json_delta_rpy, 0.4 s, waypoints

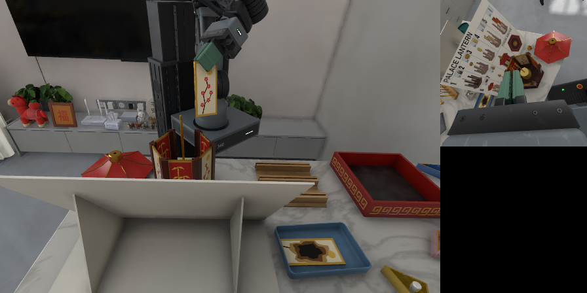R 318 -242 331, 6 -79 -61, -97 10 -22, 3. Base. Camera 744 -574 462, -61 56 -56, 66 75 4

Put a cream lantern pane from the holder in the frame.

{"arm": {"position": {"x": -41.5, "y": -45.1, "z": -24.1}, "rotation": {"roll": 11.4, "pitch": 9.4, "yaw": -29.3}, "grip": 0.00}}
